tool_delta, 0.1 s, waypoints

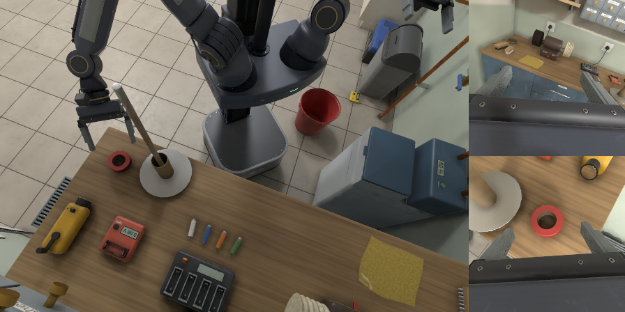R -323 683 327, 17 71 -68, -97 0 -24, 107. L 524 414 568, -14 15 -98, -98 -18 12, 110. Camera 1625, 6 92 39, 100 -6 0

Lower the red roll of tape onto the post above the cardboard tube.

R500499531500500500485
